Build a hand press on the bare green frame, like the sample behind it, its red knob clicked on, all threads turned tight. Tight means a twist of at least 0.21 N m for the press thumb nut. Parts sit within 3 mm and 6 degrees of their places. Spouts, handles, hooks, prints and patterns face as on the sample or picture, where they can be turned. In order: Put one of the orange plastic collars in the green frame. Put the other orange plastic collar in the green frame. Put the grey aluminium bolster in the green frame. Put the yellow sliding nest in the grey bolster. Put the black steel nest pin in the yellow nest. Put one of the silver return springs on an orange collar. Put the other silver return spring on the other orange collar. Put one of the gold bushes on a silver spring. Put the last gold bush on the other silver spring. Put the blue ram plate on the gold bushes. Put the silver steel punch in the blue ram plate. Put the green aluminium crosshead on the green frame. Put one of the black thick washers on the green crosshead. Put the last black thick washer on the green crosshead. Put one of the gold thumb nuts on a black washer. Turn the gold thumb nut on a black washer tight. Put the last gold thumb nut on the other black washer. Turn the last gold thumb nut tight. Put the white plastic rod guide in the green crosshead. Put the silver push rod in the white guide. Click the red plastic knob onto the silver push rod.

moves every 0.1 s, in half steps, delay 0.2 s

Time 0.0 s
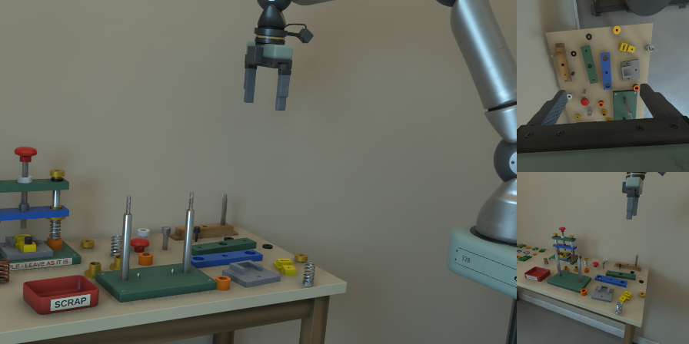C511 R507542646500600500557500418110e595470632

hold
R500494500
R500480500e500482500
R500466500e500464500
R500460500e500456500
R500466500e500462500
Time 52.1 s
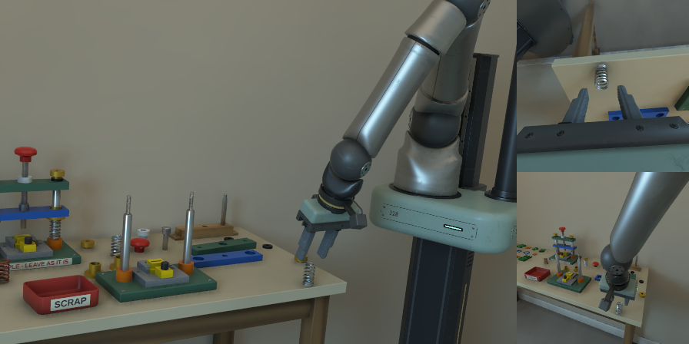C511 R537614610480593531417500444043e592480601

R500528500
R502520501
R502510499
hold
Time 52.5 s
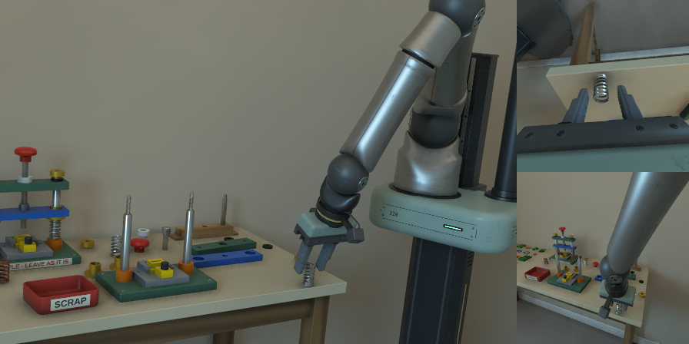C511 R537620610480593531417500444043e590485597

hold
hold
R498500501498500501460
R498500501499500502460
R500500500501500502460
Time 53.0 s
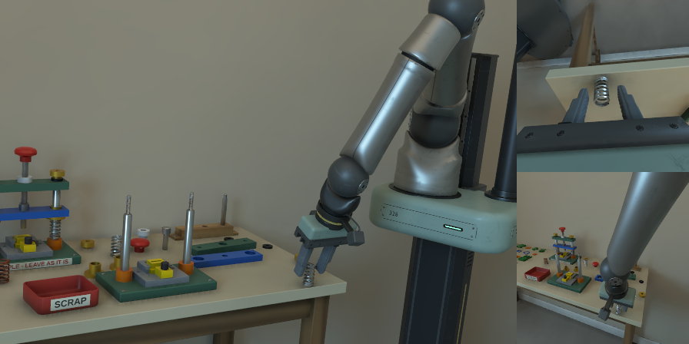C511 R537620609479593531417500444041e590485597

R502502499500500500490
R500500500500500500490
R500500500500500500490
hold
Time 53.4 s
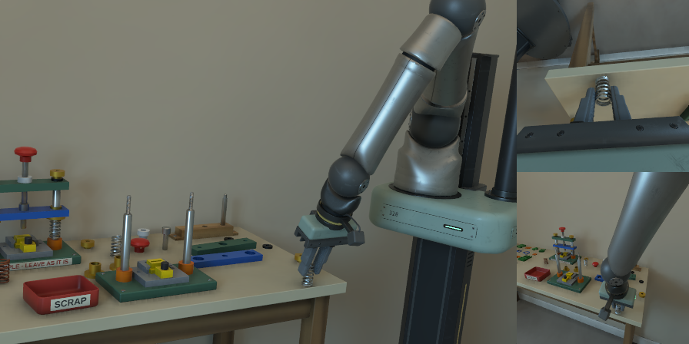C511 R537620609479593531417499444022e590485597

hold
hold
R494484500
R485466498
R467448494
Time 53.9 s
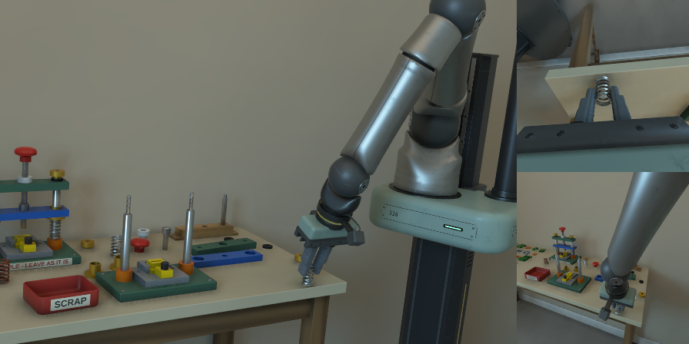C511 R537619609479593531417499444022e590484598

R447436489e481464538
R435432489e473466538
R426432489e476474534
R426432487
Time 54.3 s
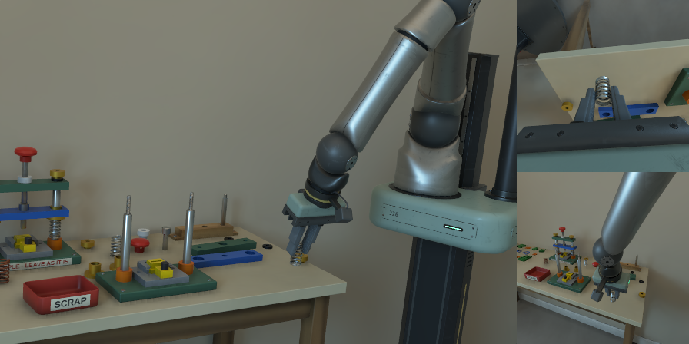C511 R527606607479593531417500444022e587476605

R424434488
R424434486500500500500
R424436486
R422438486
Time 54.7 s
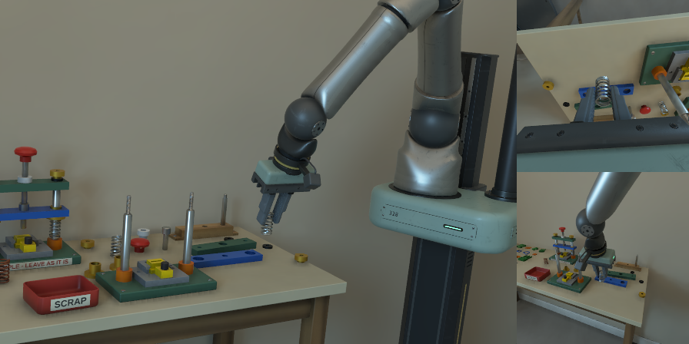C511 R510591605479593531417500444022e582473611

R420440487
R418444487
R420452487
R426466487
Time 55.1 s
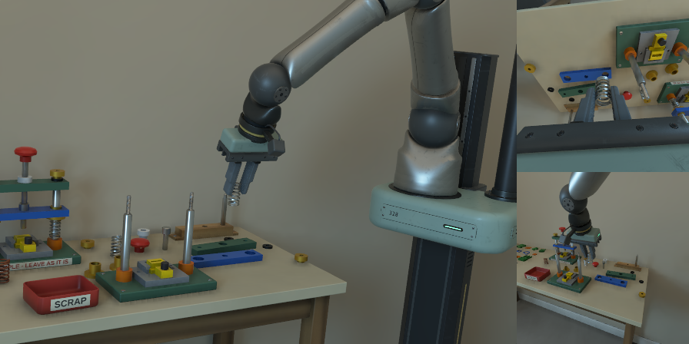C511 R492577602479593531417500444022e574474613

R435480489
R452494490
R467504492
R484506496
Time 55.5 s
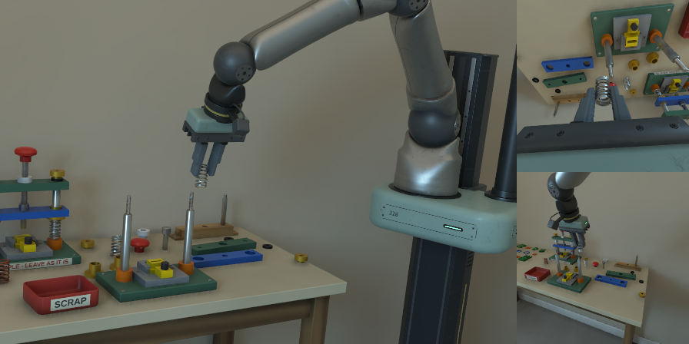C511 R478573599479593531417500444022e566479612

hold
hold
R500498500
hold
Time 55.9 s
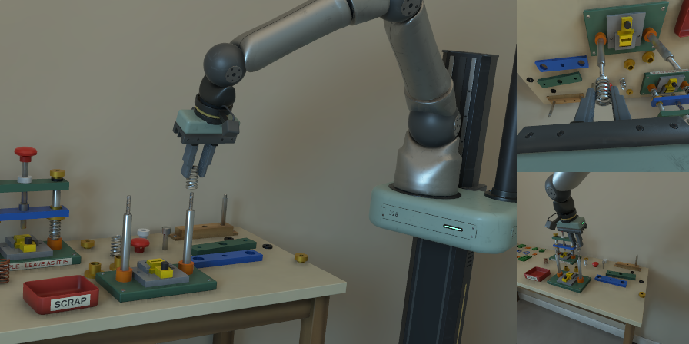C511 R476573599479593531417500444022e564480612

hold
R500518500
R500536500500498500500
R500546500
R502544499
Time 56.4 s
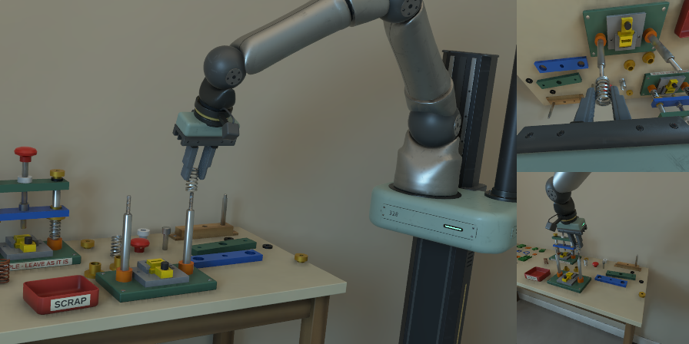C511 R476577599479593531417500444022e564482611

R502536499
R499524498
R500512500
hold
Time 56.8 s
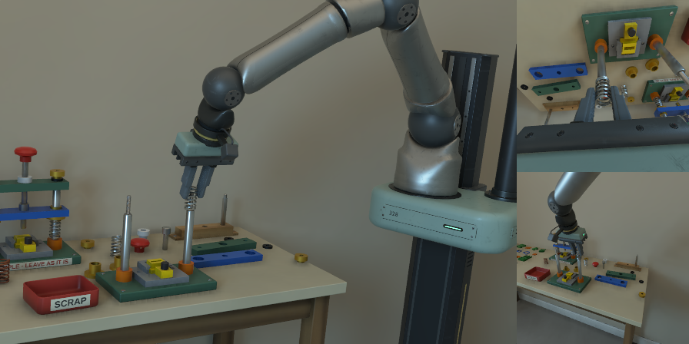C511 R476585598479593530417500444022e562485608

hold
R500516500500500500508
R498534501502500501500
R498540501507500504500
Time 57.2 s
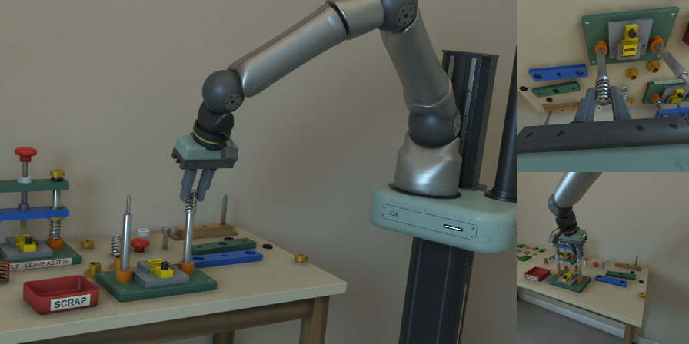C511 R476586598479593530417500444022e562485608

R499534502513500509508
R499530502518500512500
R499526502520500513500
R499522502523500515500
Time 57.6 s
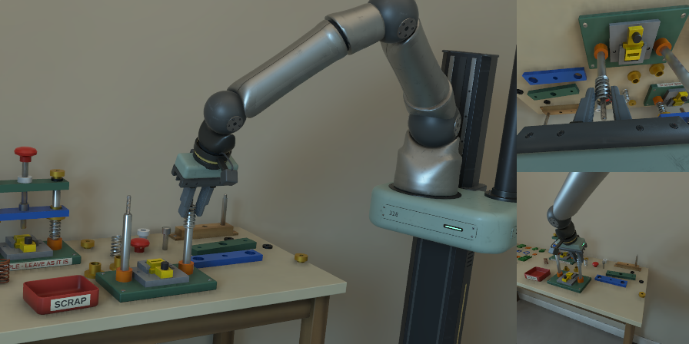C511 R476594599474589538417500444023e563493601

R499520502523500516500
R499524502521500515500
R499530502518500512500
R499540502510500508500
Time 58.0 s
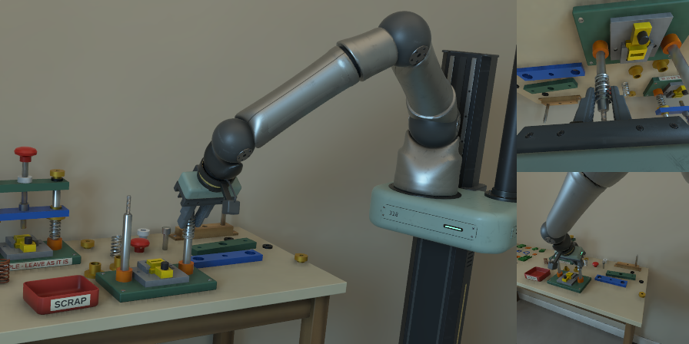C511 R476599599465578552417500444023e568503592

R498548501
R500542500
R500530500
R500514500
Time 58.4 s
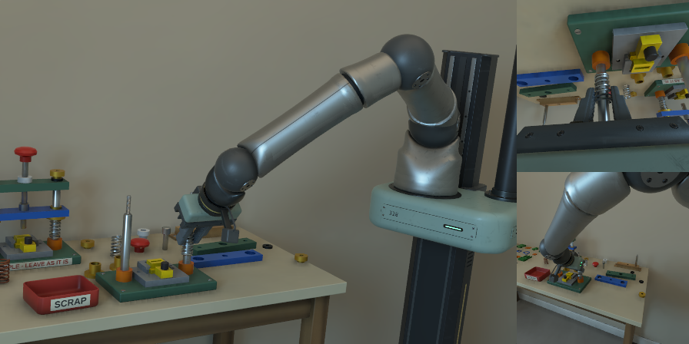C511 R476608599462574555417500444023e568512588

R500504500
hold
hold
R500500500500500500521
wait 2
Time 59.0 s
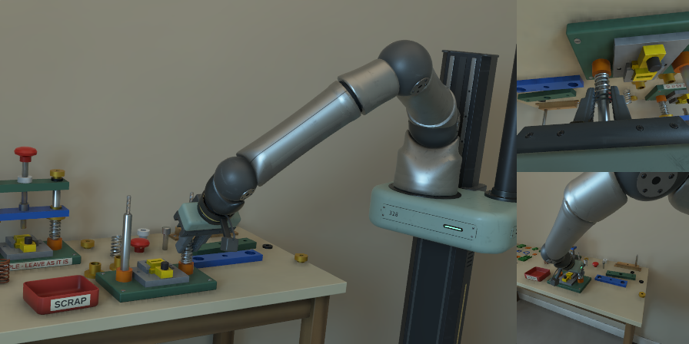C511 R476610599462574555417500444023e568513587

hold
R505492495
R510478485
R520456476499500498500
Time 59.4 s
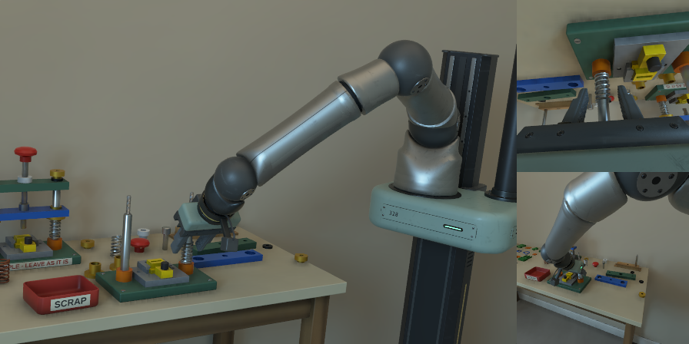C511 R476610599462574555417500444044e568513587

R527434470497500497500
R526418474495500495500
R517412487493500496500
R497414505492500494500
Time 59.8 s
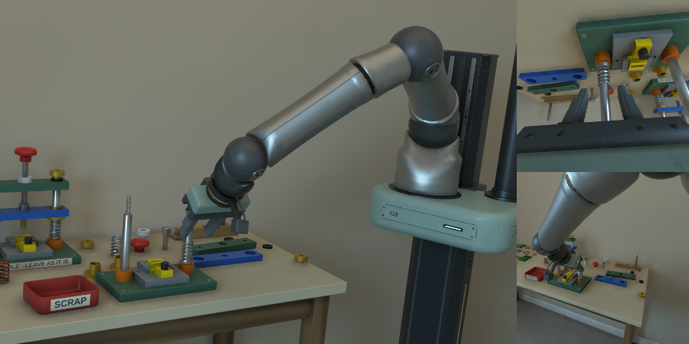C511 R481596593464576553417500443044e574503590

R475424523490500492500
R455440539490502492500
R445460548490500492500
R440484552490500492500
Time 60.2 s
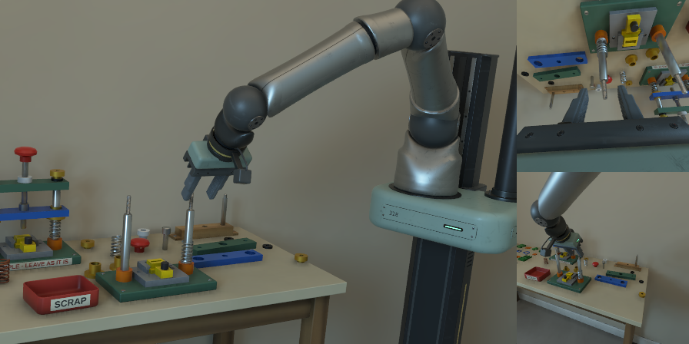C511 R477580598468582548417500444044e571491599

R436508553490500494500
R431530552490500494500
R431548550492500494500
R430560548492500494500
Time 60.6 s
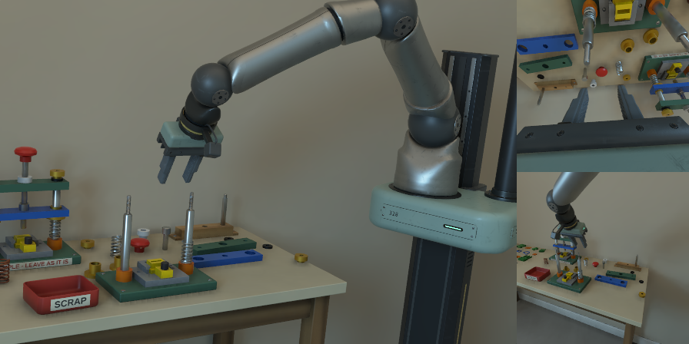C511 R463580609472587541417500444044e558491606

R435568545490500494500
R439572542491500496500
R440574539493500496500
R445572534493500496500
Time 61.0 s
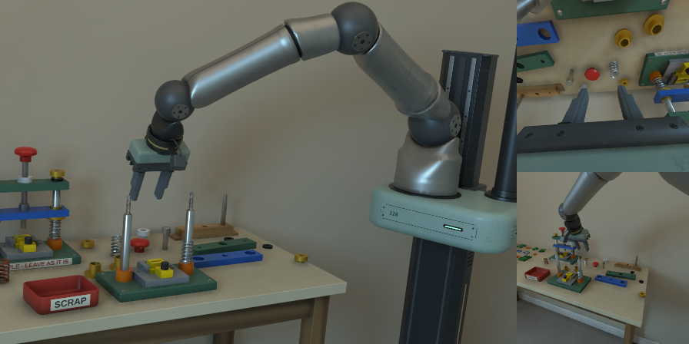C511 R448595619476590536417500444044e542501613

R454562529493498498500
R467548522496498499500
R475536515498500499500
R486522508
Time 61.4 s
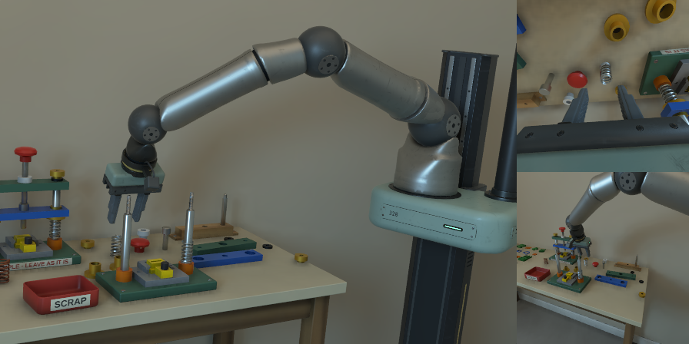C511 R439607625478592532417500444044e532510618

R495508504
hold
hold
hold
